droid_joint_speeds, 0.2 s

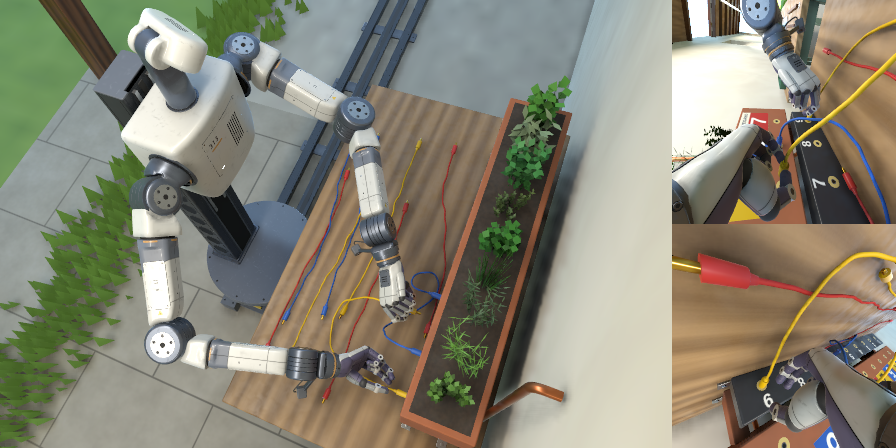R joints 36 55 -42 83 78 -29 -138, 703 -377 70, 98 -12 -14, -1 75 -66, 26, tips 15 26 124, 24 67 125, 7 68 125, -10 40 66, -22 39 59. L joints 73 -2 -81 60 46 -26 -26, 705 -202 134, 74 -12 -66, -1 98 -20, 3, tips 18 -33 106, 19 -58 108, 6 -45 62, -10 -43 56, -22 -41 51. Torso joints 662. Base. Camera 800 -553 1422, -26 35 -90, 91 40 -10

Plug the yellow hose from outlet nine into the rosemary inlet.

[0.00, 0.00, 0.00, 0.00, 0.01, 0.00, -0.01, 0.72, 0.000, 0.000, 0.000, 0.000, 0.000, 0.000, 0.000, 0.000, 0.000, 0.000, 0.000, 0.000, 0.000, 0.000, 0.000, 0.10, -0.04, -0.19, -0.20, 0.24, 0.23, -0.05, 1.00, 0.000, -0.017, -0.008, 0.001, 0.010, -0.005, 0.000, 0.000, 0.000, 0.000, 0.000, 0.000, 0.000, 0.000, 0.000, -0.002, 0.000, 0.000, 0.00]
